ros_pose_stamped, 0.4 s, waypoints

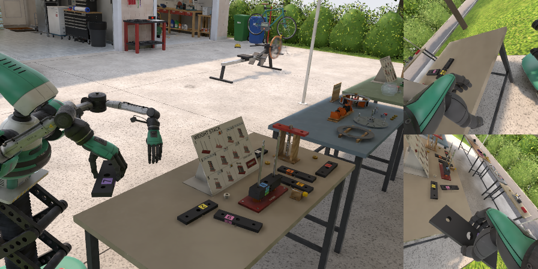R 592 -331 360, -1 3 -100, 94 33 0, 50, tips 14 13 125, 21 79 126, 4 78 125, -13 77 122, -27 83 110. L 508 349 98, -4 -1 -100, -38 93 0, 76, tips 15 -1 125, 21 -93 126, 4 -93 125, -12 -93 121, -28 -94 107. Base. Camera 1037 -1277 907, -15 92 -37, 98 19 5
right_pose: {position: {x: 0.5923, y: -0.3306, z: 0.3598}, orientation: {x: -0.578, y: -0.816, z: -0.010, w: 0.011}}
right_gripper: {position: 0.0499}
right_thumb: {thumb_x: 0.0142, thumb_y: 0.0134, thumb_z: 0.1246}
right_index: {index_x: 0.0209, index_y: 0.0787, index_z: 0.1255}
right_middle: {middle_x: 0.0036, middle_y: 0.0779, middle_z: 0.1254}
right_ring: {ring_x: -0.0127, ring_y: 0.0767, ring_z: 0.1218}
right_little: {little_x: -0.0273, little_y: 0.0829, little_z: 0.1096}
left_pose: {position: {x: 0.5076, y: 0.3485, z: 0.0982}, orientation: {x: 0.193, y: -0.981, z: 0.002, w: 0.019}}
left_gripper: {position: 0.0762}
left_thumb: {thumb_x: 0.0149, thumb_y: -0.0014, thumb_z: 0.1246}
left_index: {index_x: 0.0209, index_y: -0.0926, index_z: 0.1257}
left_middle: {middle_x: 0.0041, middle_y: -0.0926, middle_z: 0.1253}
left_ring: {ring_x: -0.0124, ring_y: -0.0933, ring_z: 0.1215}
left_little: {little_x: -0.0280, little_y: -0.0943, little_z: 0.1073}
base: {forward: 0.0000, left: 0.0000, turn_left: 0.000}

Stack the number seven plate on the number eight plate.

right_pose: {position: {x: 0.5907, y: -0.3299, z: 0.3637}, orientation: {x: -0.579, y: -0.816, z: -0.012, w: 0.007}}
right_gripper: {position: 0.0352}
right_thumb: {thumb_x: 0.0172, thumb_y: 0.0534, thumb_z: 0.1126}
right_index: {index_x: 0.0205, index_y: 0.0567, index_z: 0.1213}
right_middle: {middle_x: 0.0037, middle_y: 0.0651, middle_z: 0.1215}
right_ring: {ring_x: -0.0126, ring_y: 0.0712, ring_z: 0.1208}
left_pose: {position: {x: 0.5072, y: 0.3492, z: 0.0987}, orientation: {x: 0.194, y: -0.981, z: 0.002, w: 0.017}}
left_gripper: {position: 0.0760}
left_thumb: {thumb_x: 0.0150, thumb_y: -0.0016, thumb_z: 0.1248}
left_index: {index_x: 0.0209, index_y: -0.0918, index_z: 0.1257}
left_ring: {ring_x: -0.0124, ring_y: -0.0932, ring_z: 0.1215}
left_little: {little_x: -0.0280, little_y: -0.0939, little_z: 0.1077}
base: {forward: -0.0144, left: 0.0739, turn_left: -0.063}
